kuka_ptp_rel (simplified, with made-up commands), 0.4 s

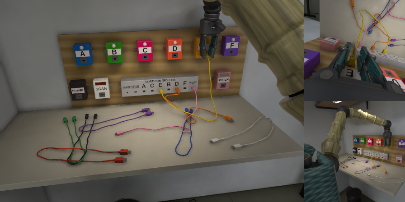R joints 143 30 -93 88 44 -66 -32, 196 -974 274, 2 -7 -100, 98 19 1, 28. Torso joints 610. Base. Camera 386 39 527, 6 -89 -44, -100 -6 -3

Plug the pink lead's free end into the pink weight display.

PTP_REL {A1 0.17, A2 -0.49, A3 -0.22, A4 0.09, A5 -0.47, A6 -0.63, A7 0.00}
GRIP(41.8)
